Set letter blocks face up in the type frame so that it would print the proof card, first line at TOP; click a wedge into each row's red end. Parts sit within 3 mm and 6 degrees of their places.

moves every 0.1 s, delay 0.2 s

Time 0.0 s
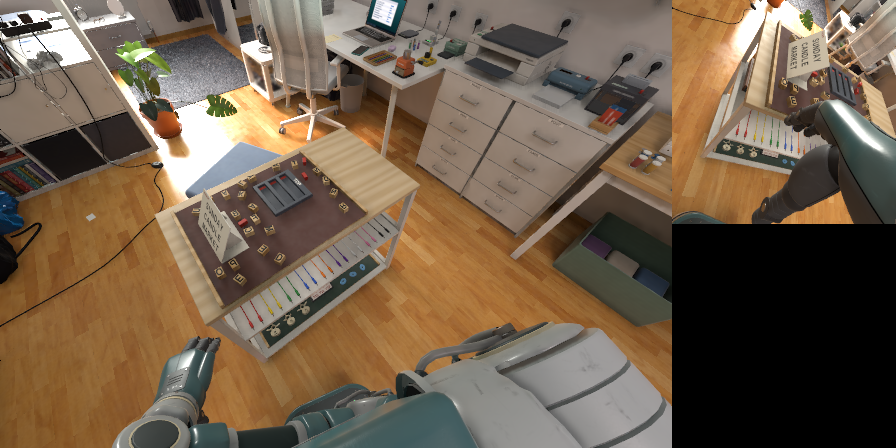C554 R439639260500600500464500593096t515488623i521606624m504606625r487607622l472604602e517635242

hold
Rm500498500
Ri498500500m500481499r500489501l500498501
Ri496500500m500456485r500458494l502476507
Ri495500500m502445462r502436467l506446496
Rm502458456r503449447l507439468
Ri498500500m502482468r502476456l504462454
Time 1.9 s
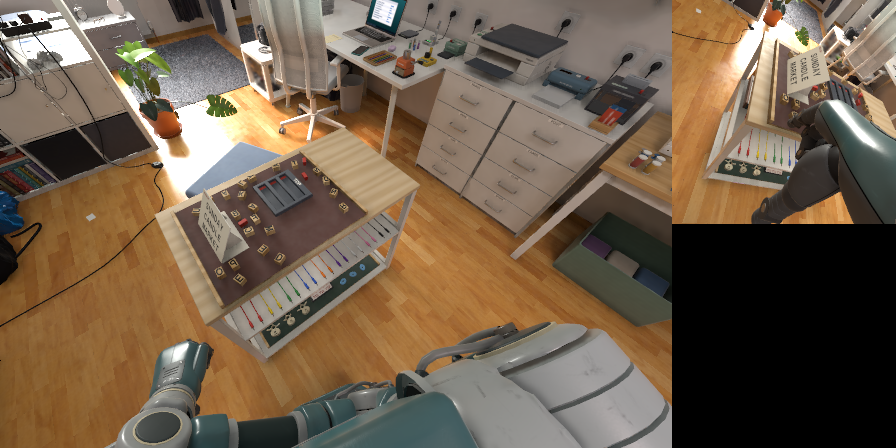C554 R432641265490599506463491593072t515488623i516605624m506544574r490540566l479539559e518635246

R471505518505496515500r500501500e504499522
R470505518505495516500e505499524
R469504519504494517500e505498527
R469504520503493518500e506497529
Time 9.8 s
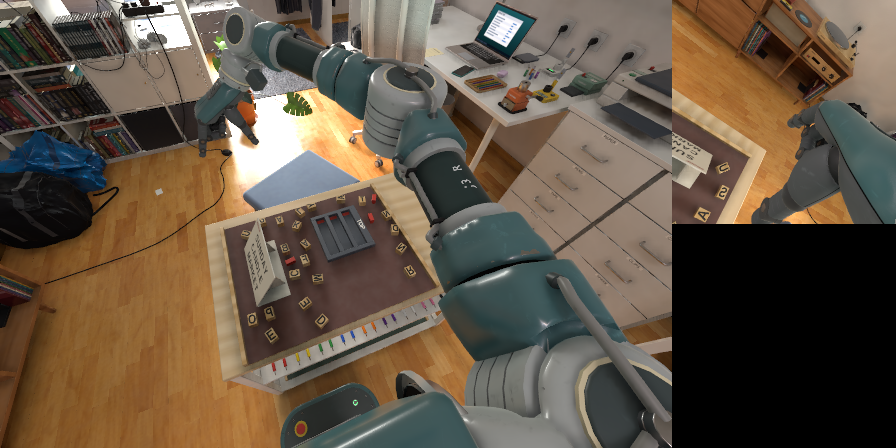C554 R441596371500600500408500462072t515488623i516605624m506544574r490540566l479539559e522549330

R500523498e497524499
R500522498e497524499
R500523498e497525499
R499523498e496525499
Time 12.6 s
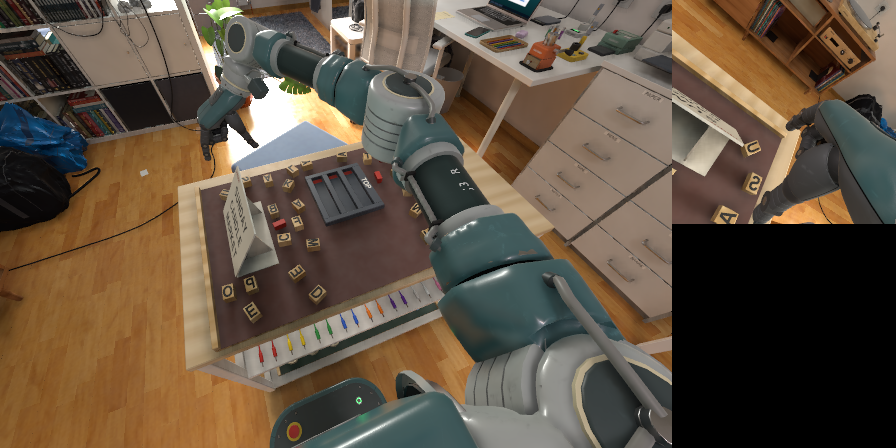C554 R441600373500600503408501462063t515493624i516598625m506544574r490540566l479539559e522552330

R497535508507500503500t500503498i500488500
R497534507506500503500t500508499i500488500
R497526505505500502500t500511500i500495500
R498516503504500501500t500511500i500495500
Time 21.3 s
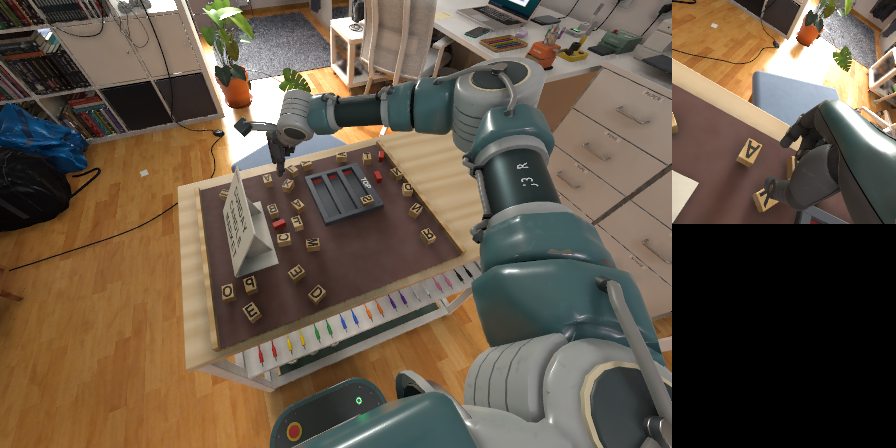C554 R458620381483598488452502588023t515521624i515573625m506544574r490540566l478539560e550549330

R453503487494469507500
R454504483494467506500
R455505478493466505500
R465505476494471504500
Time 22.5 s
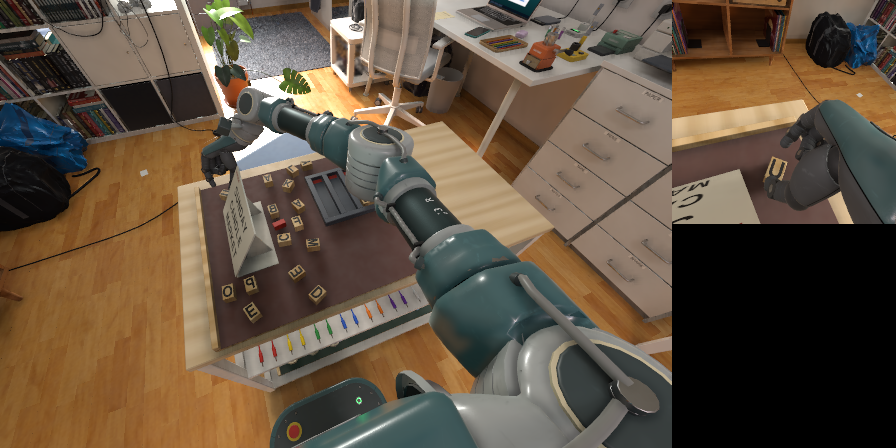C554 R429623368489591460404501529023t515521624i515573625m506544574r490540566l478539560e517569327

R501518499
R499515498t500502500i500497500
R499508498t500504500i500495500
R500504498
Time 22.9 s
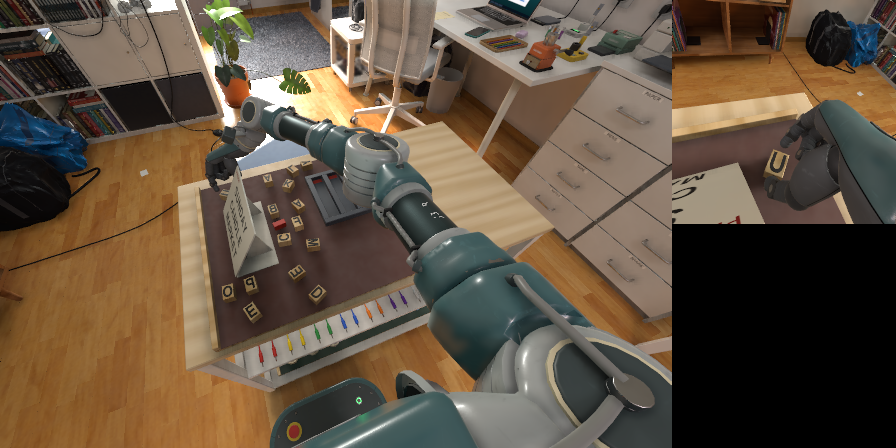C555 R429628368489591460404501529023t515521624i515573625m506544574r490540566l478539560e516571326

R501501499t500504500i500495500
R501500499t500503500i500495500
R500495499t500503500
R500491498t500502500
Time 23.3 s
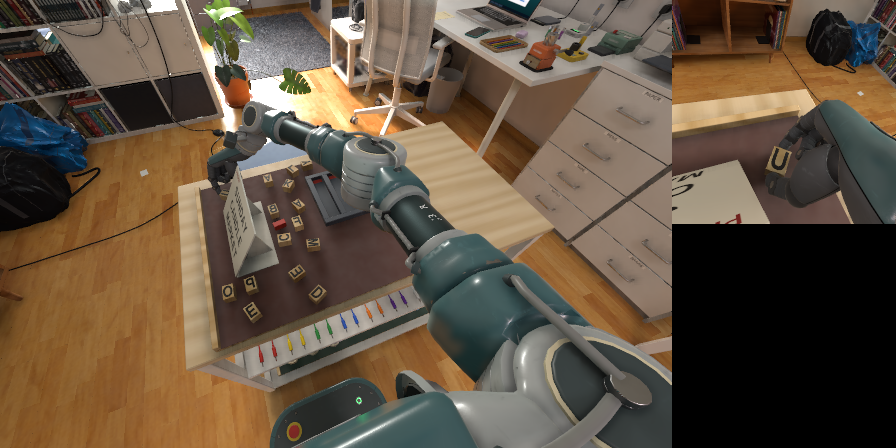C554 R429630368489591461404501529016t515525624i515568626m506544574r490540566l478539560e515573326

R500484498t500508499i501492498m500500498r500501498l501501498
R501480499500501500500t501513497i502487496m500500497r500500497
R507482502500507500500t501514496i502487496m500500497r500500497l501501497
R518490505501513500500t501516496i502485496m500500497r500500497
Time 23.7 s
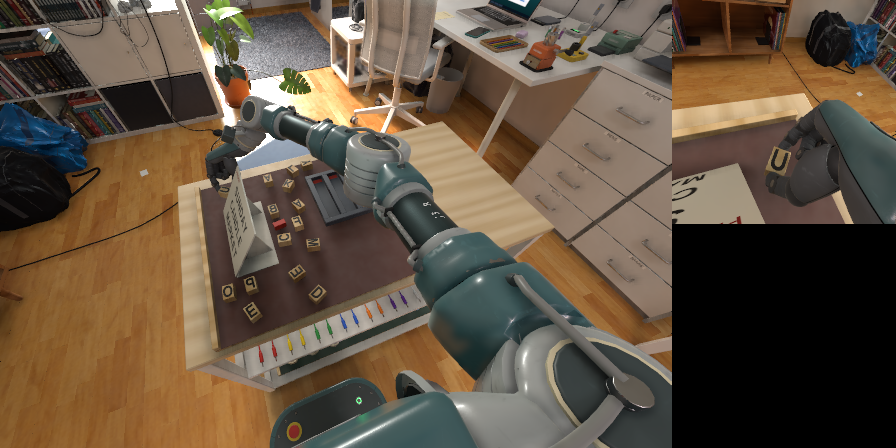C554 R429626368489591461404501529014t515526624i515566626m506544573r490540565l479539559e516571326

R533495509500523500500m500500497r500500497l500500498
R543496512500531500500t501515496m500500497r500500497l500500498e567484507
R548495513500535500500m500500497r500500497l500500498
R546495510500534500500
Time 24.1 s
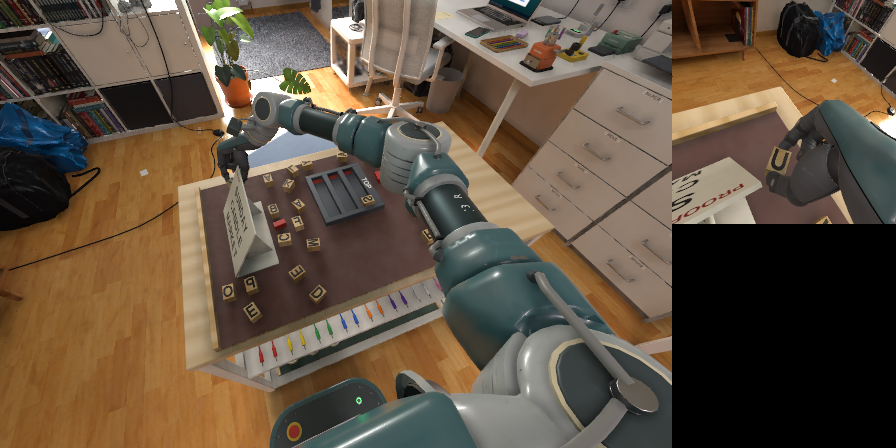C555 R438622372480592465414501551014t515526624i515566625m507544569r490540562l479540556e531569329

R544496508499533500500m500500497r500501497l500501498e546481495
R544497507499533500500e543495491
R545496507499534500500m500500497r500501498l500501498e541507488
R549496506500537500500
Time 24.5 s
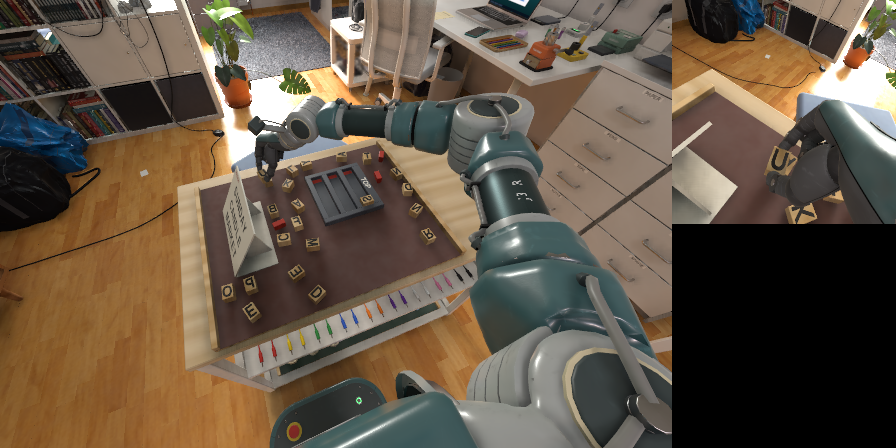C554 R457620377467592478447501585013t515526624i515566625m507544566r490540558l478541553e555558329

R552497506500539500500
R553497504500540500500m500501499r500501499l500501499
R553498501500541500500
R553498497500541499500e518500491
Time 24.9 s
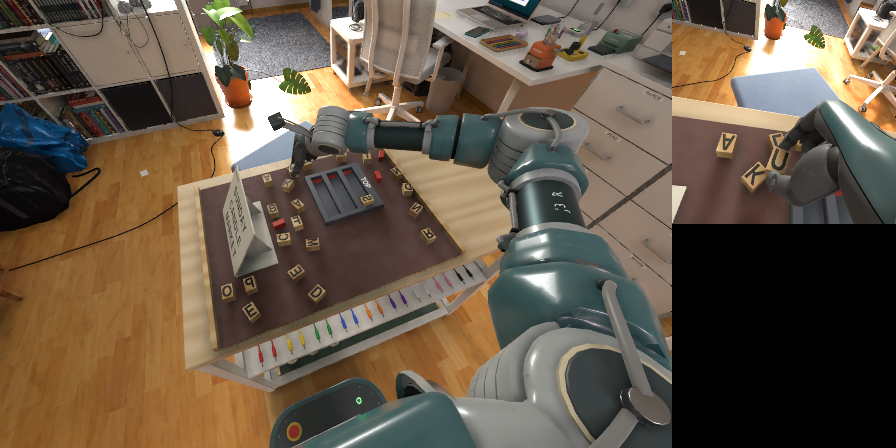C554 R477619380460592498497501600013t515526624i515566625m507544564r490541557l478541552e571560324

R553500493500540499500r499501499
R552501488500540499500
R551503482499541499500
R546505474499541499500e502505498
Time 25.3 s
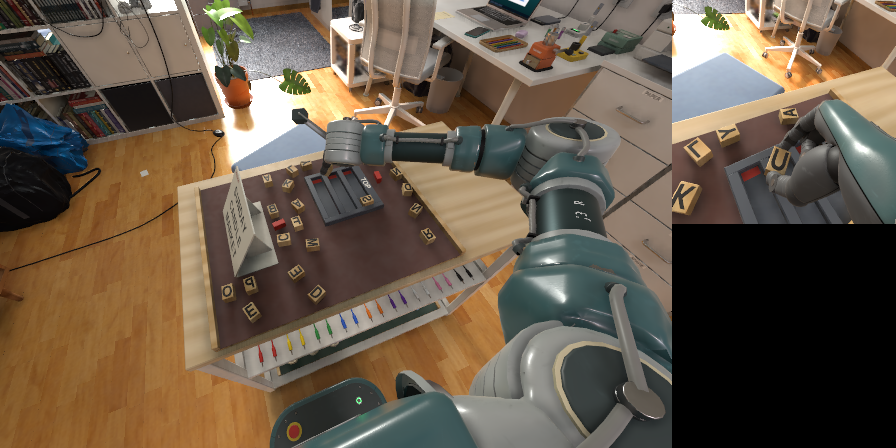C554 R502618379467592523557500582014t515526624i515566625m507545563r490542556l478542551e580562319

R539507468499539499500e499505500
R526506471499530499500
R513505479499520499500
R504503488499510499500
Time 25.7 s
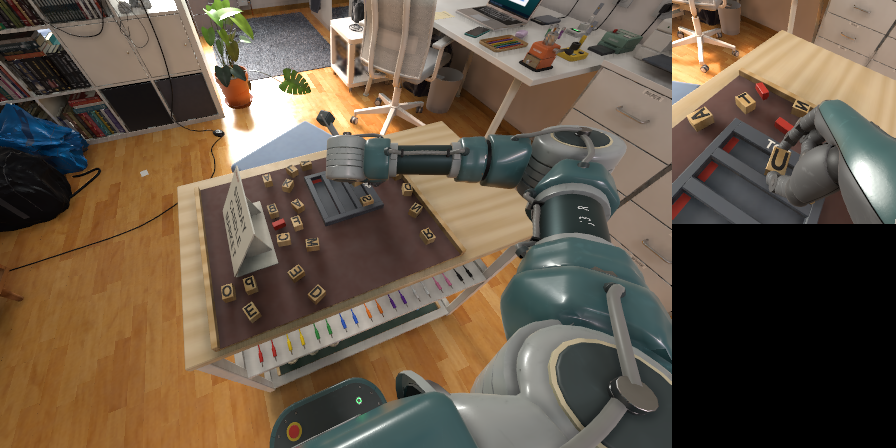C554 R518620370481591536588500547014t515526624i515566625m507545563r490542556l478542551e581563318

hold
hold
hold
R500506498
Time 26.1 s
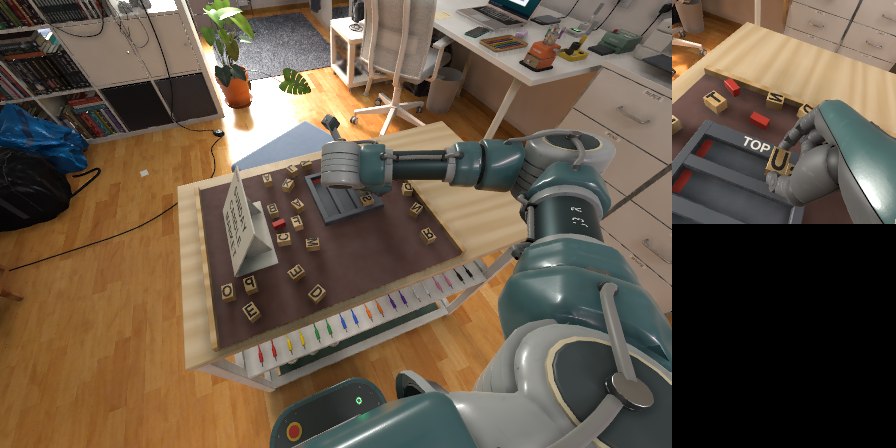C554 R520621366487592537594499535014t515526624i515566625m507545563r490542556l478542551e580565319

R500513498
R500516498
R499513498
R500509496
R501506495
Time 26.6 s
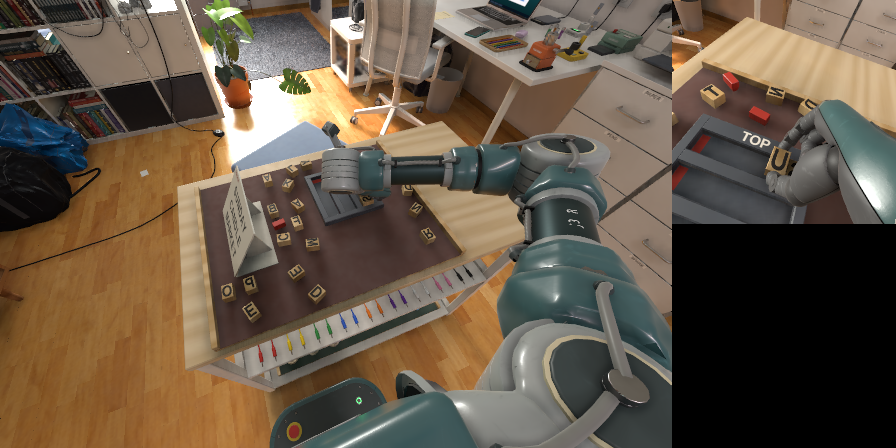C554 R520625365487592537594499535014t515526624i515566625m507545563r490542556l478542551e579567319

hold
R500502497t501511497i502489497
R500503498t500504499i501496499
R500503499t500499500i500501500
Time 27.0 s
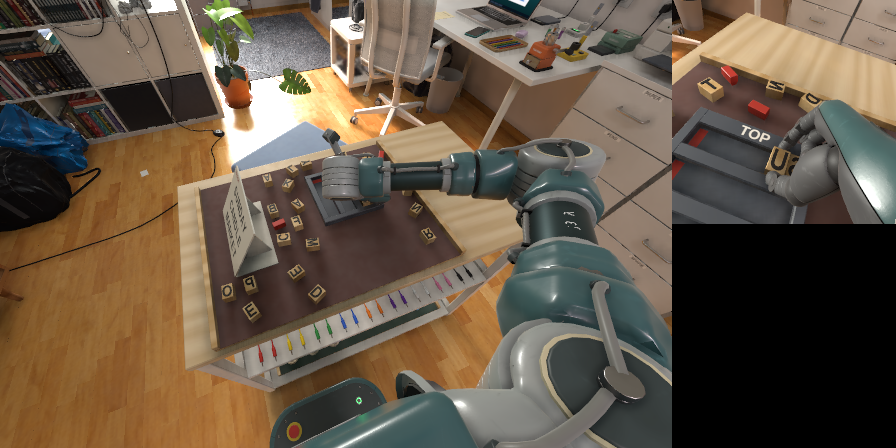C554 R520627365487592538594499535014t515526624i515566625m507545563r490542556l478542551e579568318

Rt499499500i499502500
R500500499t499498500i499502500
R500491499t499498500i499503500
R501481498t499497500i500504500
R508480496499496499500t500496500i501505500m500499504r500500503l501498502e514488494
R520487492497491498500t500497500m500499506r500499504l500499503e525485486
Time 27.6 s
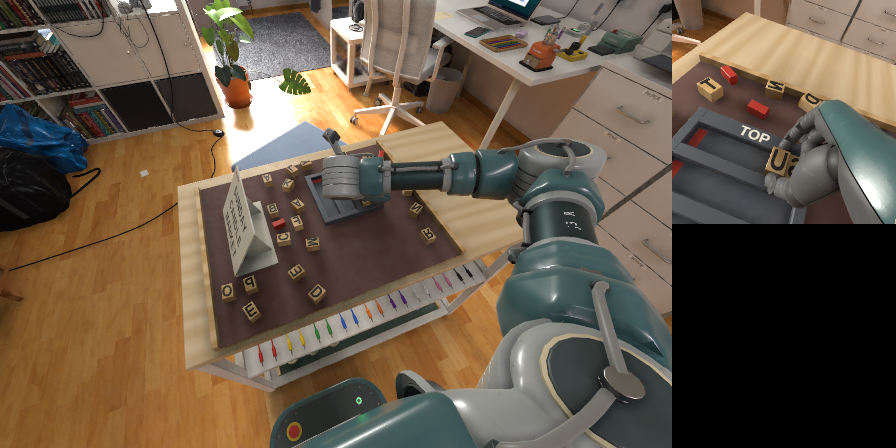C554 R520625365487592537594499535018t515523624i514569625m507545563r490542556l478542551e580567318

R538492488494485497500t500499500i500502500m500500506r500498507l501498505
R551493484492479496500m500500506l500499503
R558498481491475494500m500500505r500500504l500500502
R556503481492475494500m500499504r500500502l500500502
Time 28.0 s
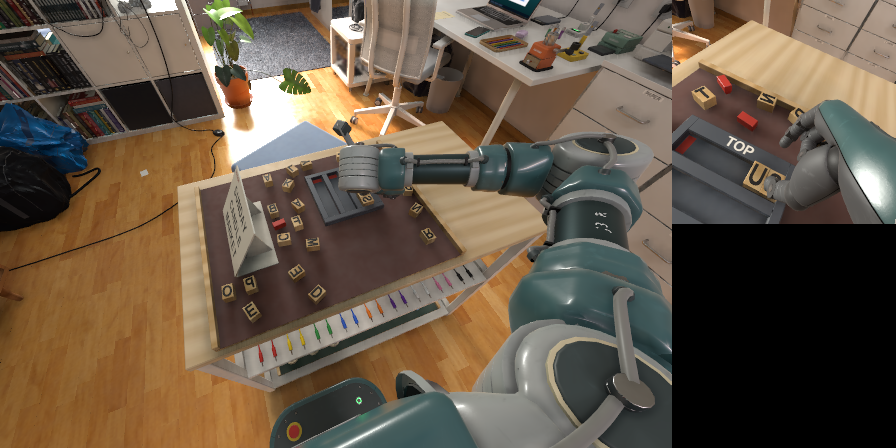C554 R531620361484594529587499549023t515520624i515573625m507544569r490541561l478540555e596560307

R541505485494481495500r500500502
R525503490497488496500r500500502
R511502496r500500502l501500501
Rl501500501
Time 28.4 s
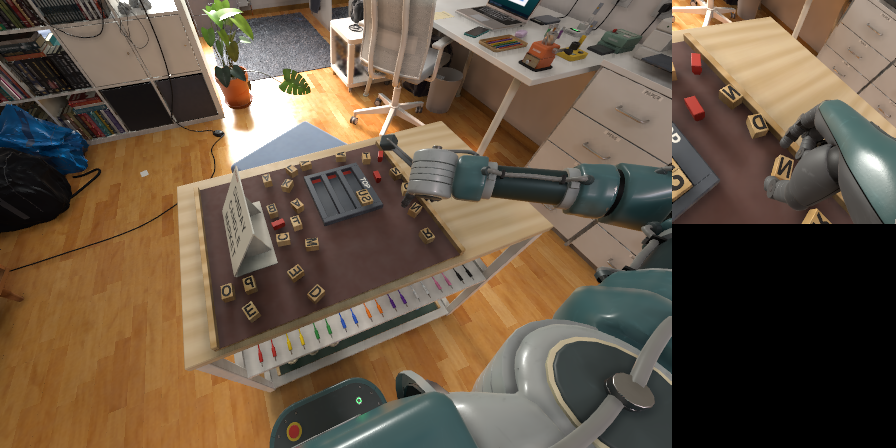C554 R550622354485598514568500573022t515521624i515573625m507543574r490540565l478540558e611555288

R500500499500500500500
Rl500499501
R499500498
R499507499
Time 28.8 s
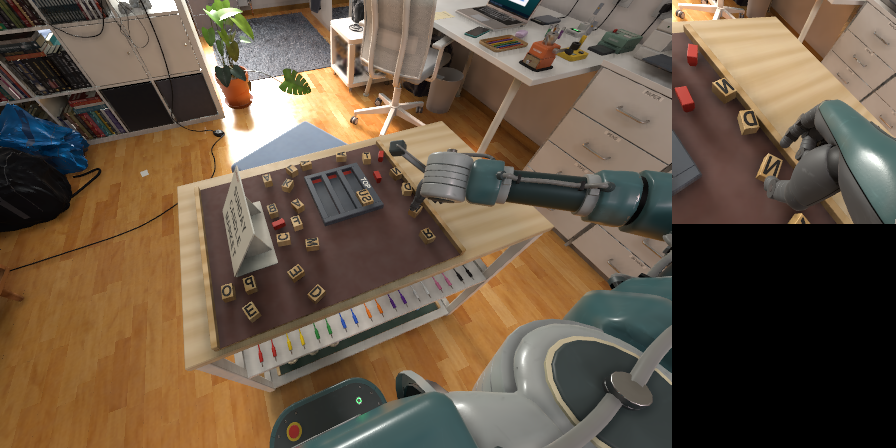C554 R553622353485598513566500575022t515521624i515573625m507543574r490541566l479540559e612555286

R499514499500499500500
R499516499
R500513499t500502500i500497500
R500509499t500504500i500495500
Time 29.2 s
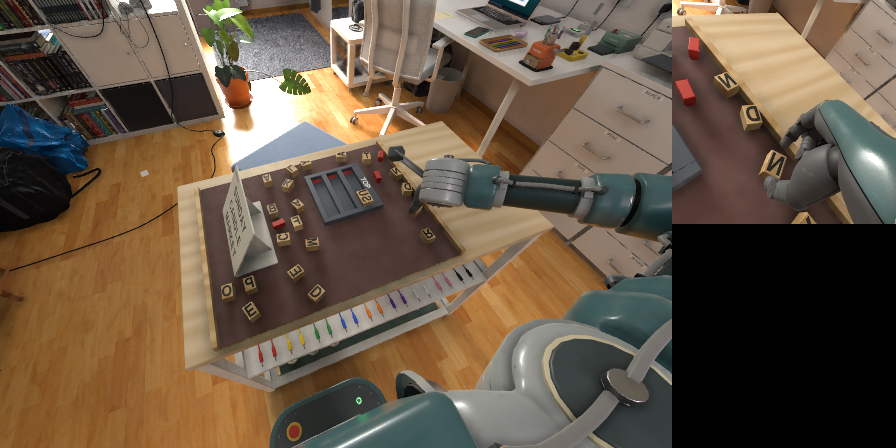C554 R552626353485598513565500576022t515521624i515573625m507543574r490540566l478539559e611556287

R499504499t500504500
Rt500504500i500495500
Rt500503500i500496500
R500496499t500503500
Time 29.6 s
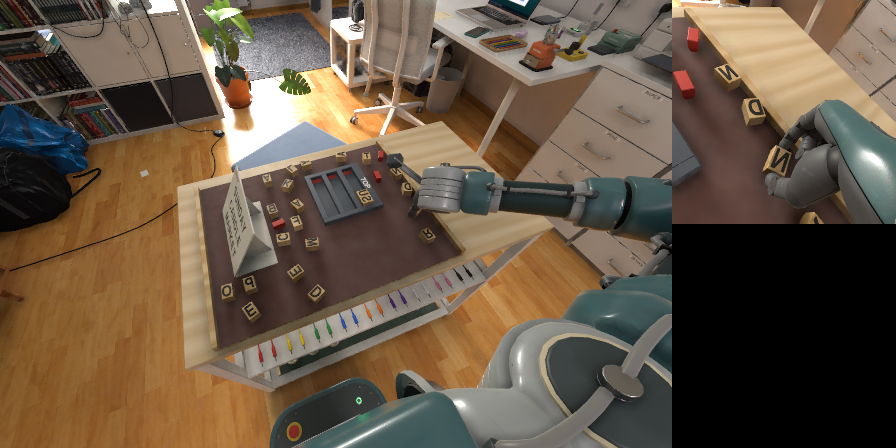C554 R552629353485598513565500576017t515524624i515569625m507543574r490540566l478539559e611556288

R500491499t500503499i501495499r500500499
R500483499t500509498i501490497m500500498r500500497l501501498
R498479499t501513497i502486496m500500497
R492482502500503500500m500500497r500500497l501501497
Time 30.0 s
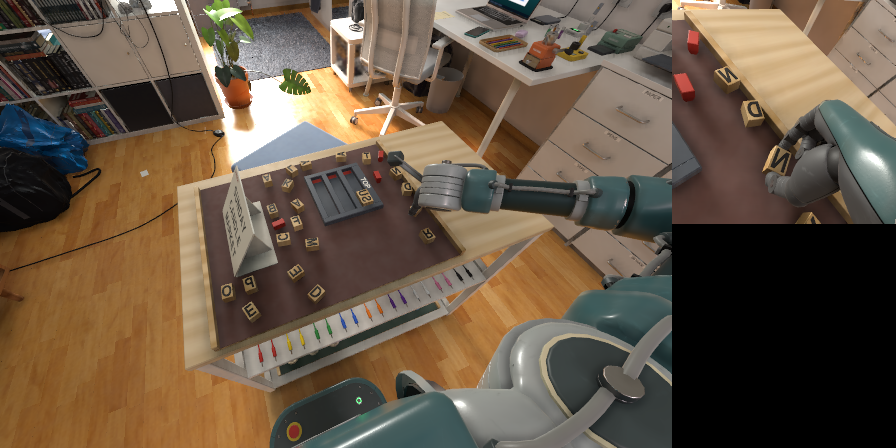C554 R553627353485598513565500576015t515525624i515567626m507543574r490540566l478539559e611556287

R484487506500506500500t501515497m500500497r500500497
R471489513500511500500i502487496m500500497l501500498e476504537
R460489519500516500500m500500497r500500497l500500498
R452492522500518500500
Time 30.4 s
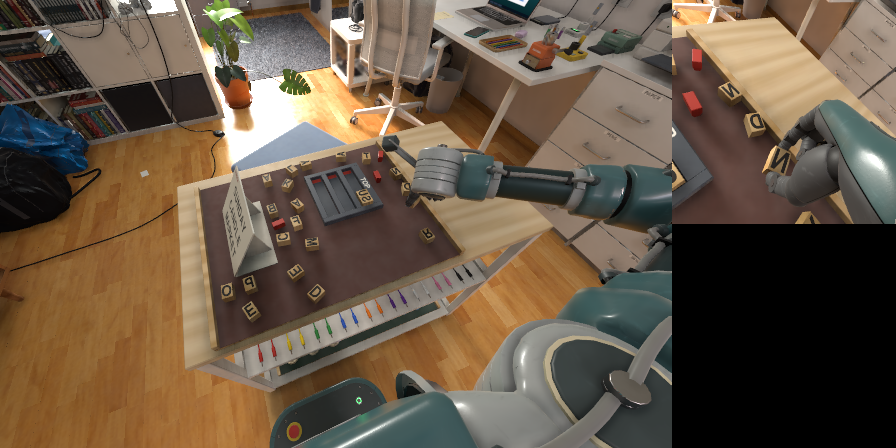C554 R548621355486598514570500572013t515526624i515566625m507543570r490541562l479540556e609556290

R451498521500519500500m500500497r500501497l500500498
R452502521500519500500
R454504520500518499500m500500497r500501497l500501498
R464505515500513499500
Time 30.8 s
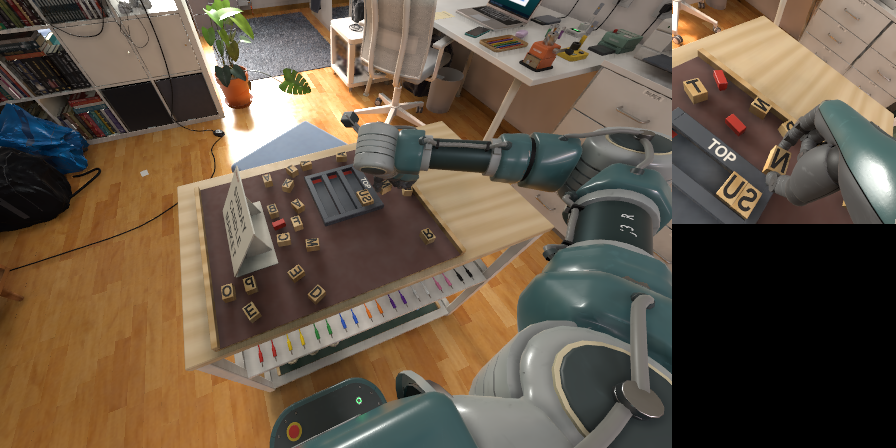C554 R530619364490598517586500552013t515526624i515566625m507543566r490541559l478540554e591559311

R477504509501508500500
R491501503501504500500m500501499r500501499l500501499
hold
hold
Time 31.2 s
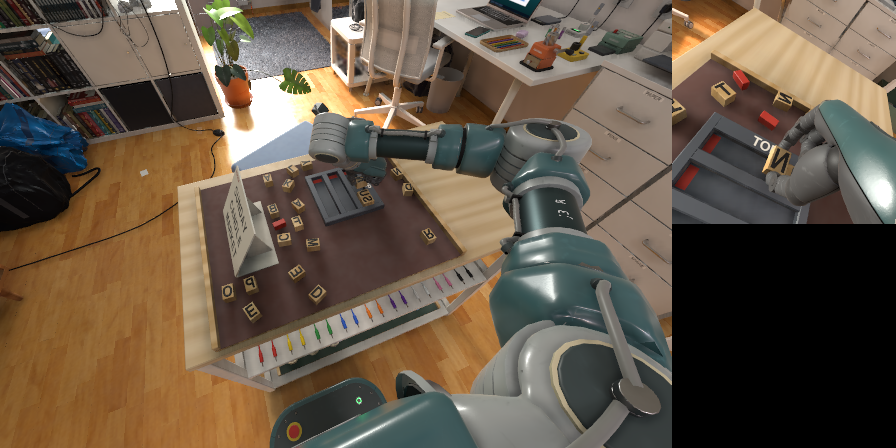C554 R518621371493598519593499536013t515526624i515566625m507543564r490541557l478541552e573564322

hold
R499506500500500501500
R500512500500501501500
R500515500
R500512498
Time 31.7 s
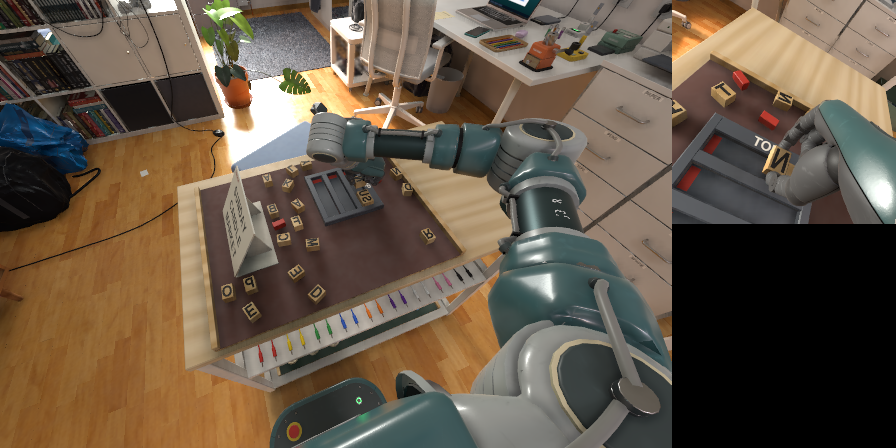C554 R517622371493598519593500536014t515526624i515566625m507544563r490542556l478542551e572565323

R500509497e500500500
R501506496e500499500
R501503496
Rt501510497i501490497m500501499r500501499
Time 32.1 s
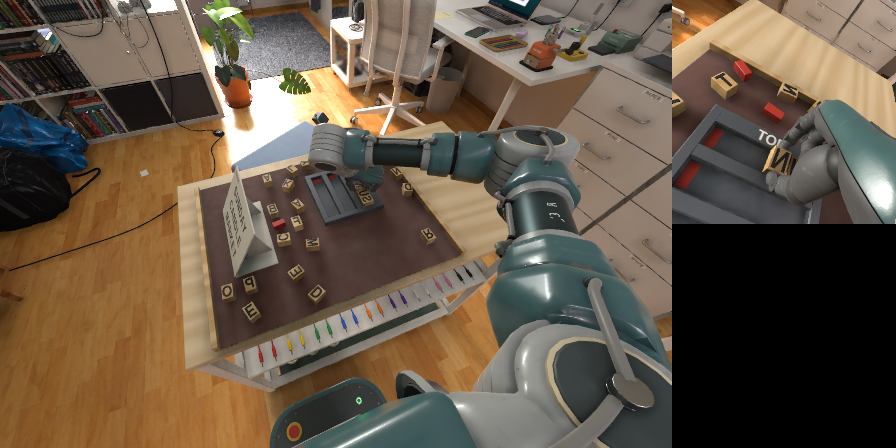C554 R518627371493598519594500535014t515526624i515566625m507544563r490542556l478542551e572566323

R500501499t500504499i500497499m500500499r500501500
R499501500t499500500i500501500m500499500r500499500
Rt500499500m500499501r500499500
R499498500t500498500i501501500
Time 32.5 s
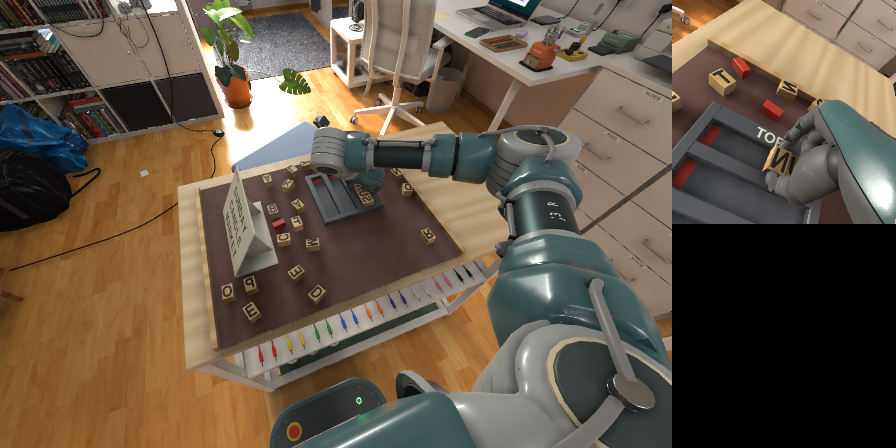C554 R518628370493598519594500535015t515526624i515567625m507545563r490543556l478542551e572566323

R499489499t500497500i500502500
R500480499500499499500t500497500i500502500
R505481499499494499500t500496500i500503500
R512490500498487499500m500500505r500498503l501498502
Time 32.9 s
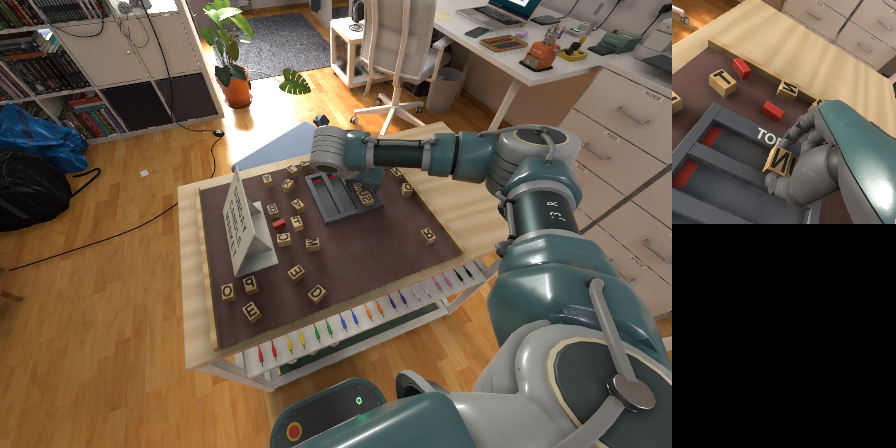C554 R518626370493598519594500535017t515524624i515569625m507544564r490542556l478542551e572566323

R521494502497478498500i500502500m500500506r500499506l500499503
R528494502496470497500m499499507r500499505l501498505
R532494502496466496500m499500506l500500504
R532496501496465496500i500501500r500500502
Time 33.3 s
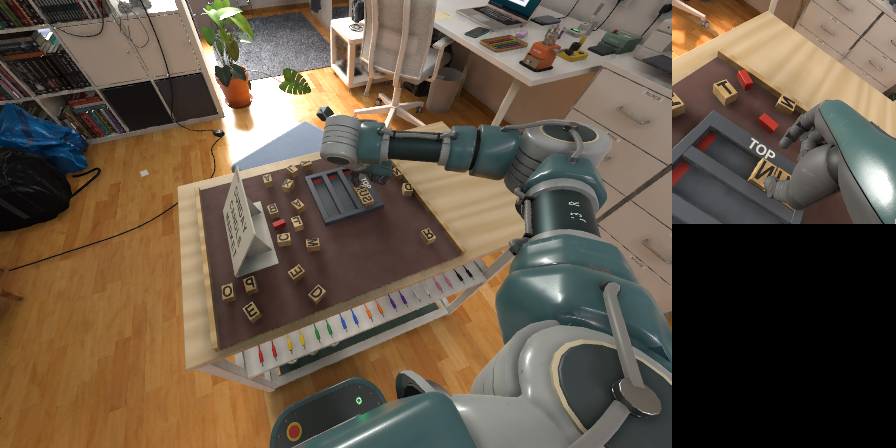C554 R524621371492599513583500555022t515520624i515572625m507544569r490540560l478540554e584561317

R531498502497464495500r500500502l500500502
R531501502497464495500m500500501r500500502
R531503501498464495500m500500501r500500502
R529504501499466495500r500500502l500500501
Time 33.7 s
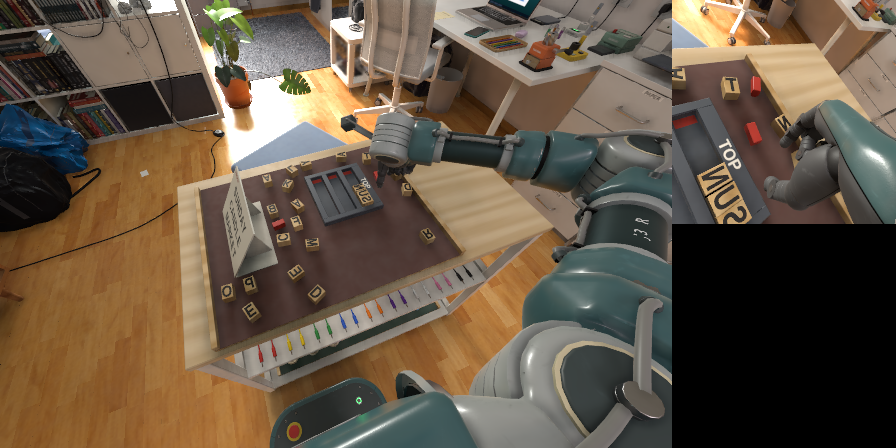C554 R535620371493600504552500585023t515520624i515573625m506543573r490540563l478540557e596558307

R522503500500474495500r500500502
R514503500500483497500
R506502499500492499500l501499501
R502500499
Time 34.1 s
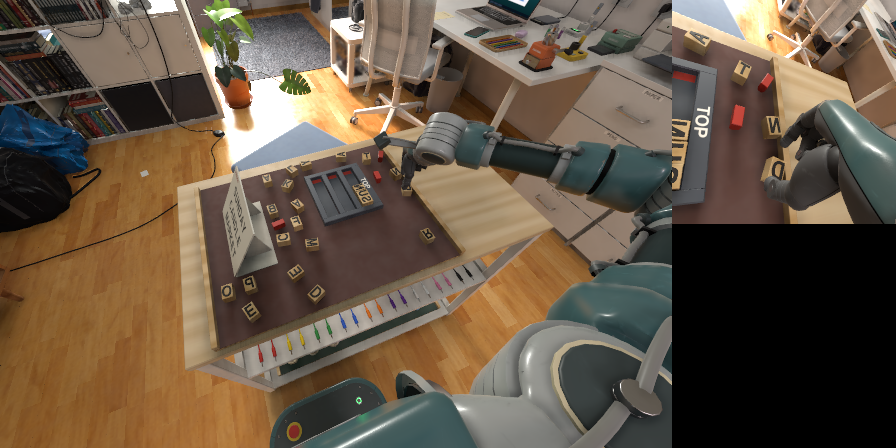C554 R547621372499600499509501600023t515520624i515573625m506543574r490540565l478540558e607556294

hold
hold
R499507498500500499500
R499515498
R499518498
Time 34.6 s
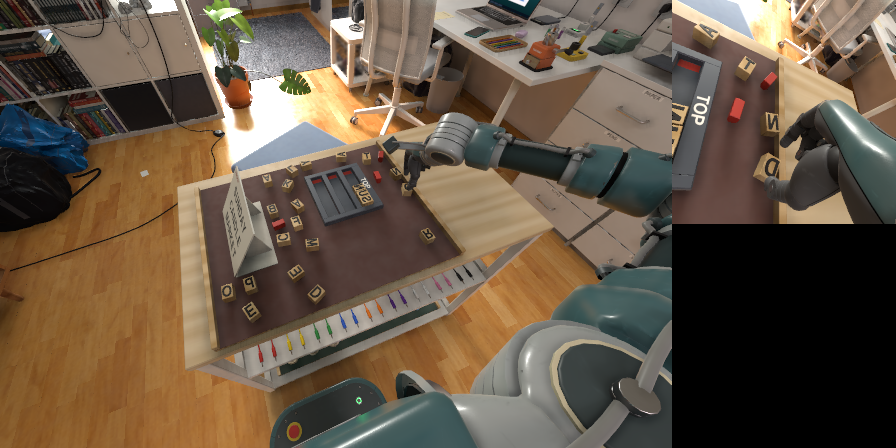C554 R549622372500600499502501600023t515520624i515573625m506543574r490540566l479539559e608556292

R499514498t500502500i500498500
R500508499t500505500i500496500
R500504499
Rt500504500i500496500
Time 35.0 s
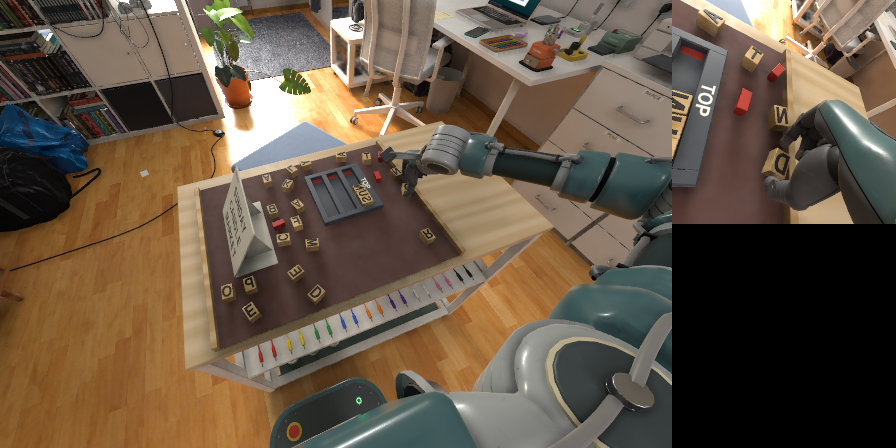C554 R549629371501600499501501600022t515521624i515573625m506543574r490540566l479539559e607557294

Rt500504500i500496500
R499495499i500496500
R499490499t500499500i499500500
R500483499t500504499i500495499r500500499
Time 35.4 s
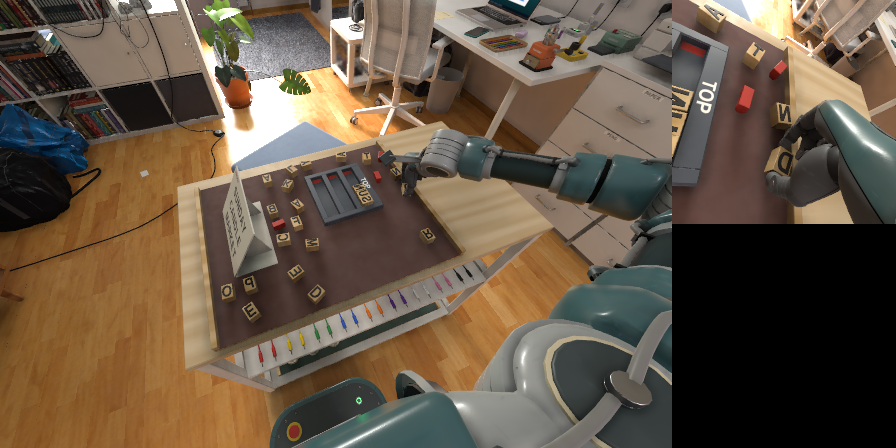C554 R549630372501600499502501600016t515526624i516569625m506543574r490540566l479539559e607557294

R499479499t501510497i501490497m500500497r500500497l500500498
R494482500501505500500t501514496i502486496l501500497e498494505
R487488501501512500500m500500497r500500497
R477491503500522500500t501513497m500500497r500500497l501501497
